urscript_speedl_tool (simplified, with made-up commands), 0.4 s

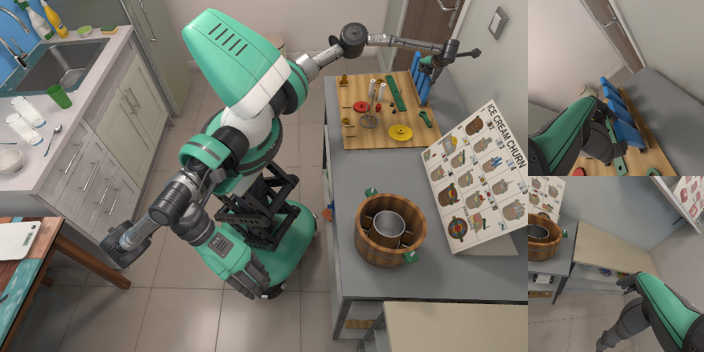R -126 635 240, 0 100 0, 83 0 -56, 96, tips 15 -12 123, 21 106 124, 4 106 125, -13 107 122, -28 104 102. L 581 868 1086, 0 100 1, -7 1 -100, 23, tips 15 -20 124, 15 -74 125, 7 -44 65, -10 -41 57, -21 -40 52. Base. Camera 1004, -10 80 60, 99 13 0

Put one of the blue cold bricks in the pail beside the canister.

right: speedl(in_tool([0.000, 0.000, 0.000, 0.00, 0.00, 0.00]), a=5)
right: rq_move(0)
right: set_thumb([0.000, 0.000, 0.000])
right: set_index([0.000, 0.000, 0.000])
right: set_middle([0.000, 0.000, 0.000])
right: set_ring([0.000, 0.000, 0.000])
right: set_little([0.000, 0.000, 0.000])
left: speedl(in_tool([-0.001, 0.000, -0.149, 0.00, 0.00, 0.00]), a=5)
left: rq_move(233)
left: set_thumb([0.000, 0.000, 0.000])
left: set_index([0.002, 0.003, 0.000])
left: set_middle([0.000, -0.003, -0.004])
left: set_ring([-0.001, -0.003, -0.002])
left: set_little([-0.001, -0.003, -0.003])
set_base([0.000, 0.000, 0.000])
